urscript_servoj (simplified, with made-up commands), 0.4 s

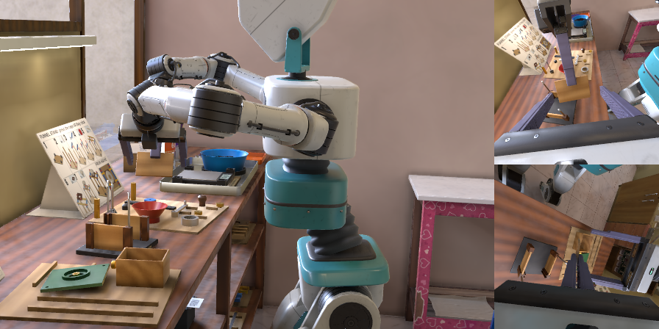R joints 110 44 -97 110 -55 59 56, 410 -19 255, -3 61 -79, -6 79 61, 4. L joints 109 53 -102 117 -49 46 -41, 400 27 251, 0 -76 -65, -100 0 0, 116. Torso joints 322. Base. Camera 180 1709 573, 0 -98 -19, -100 -1 3
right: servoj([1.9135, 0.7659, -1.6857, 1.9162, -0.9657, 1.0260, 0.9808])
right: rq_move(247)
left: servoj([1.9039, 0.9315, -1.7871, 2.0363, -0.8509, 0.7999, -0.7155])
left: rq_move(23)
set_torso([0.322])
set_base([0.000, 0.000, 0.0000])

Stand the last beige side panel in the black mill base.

right: servoj([1.9104, 0.6082, -1.6422, 1.6317, -0.9189, 1.2835, 0.6659])
right: rq_move(255)
left: servoj([1.9921, 0.8997, -1.8737, 1.9631, -0.9184, 0.9708, -0.7025])
left: rq_move(142)
set_base([0.000, 0.000, -0.0003])
